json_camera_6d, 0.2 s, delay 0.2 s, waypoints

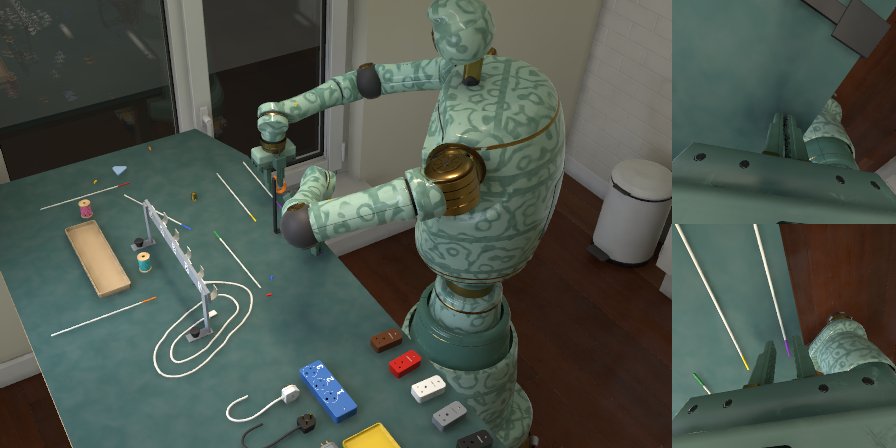R -169 -111 2159, -3 77 64, 87 -30 40, 24. L -48 64 2023, -2 77 64, 70 -44 56, 5. Base. Camera 1359, 3 -77 -64
{"right": {"position": [-0.169, -0.111, 2.159], "rotation": [-0.499, -0.568, 0.654, 0.866, -0.298, 0.402], "gripper": 0.024}, "left": {"position": [-0.048, 0.064, 2.023], "rotation": [-0.712, -0.462, 0.529, 0.702, -0.443, 0.558], "gripper": 0.005}, "base": [0.000, 0.000, 0.000]}

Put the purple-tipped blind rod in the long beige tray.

{"right": {"position": [-0.170, -0.090, 2.177], "rotation": [-0.499, -0.569, 0.654, 0.866, -0.298, 0.401], "gripper": 0.024}, "left": {"position": [-0.048, 0.065, 2.024], "rotation": [-0.704, -0.470, 0.532, 0.710, -0.437, 0.552], "gripper": 0.000}, "base": [0.000, 0.000, 0.000]}
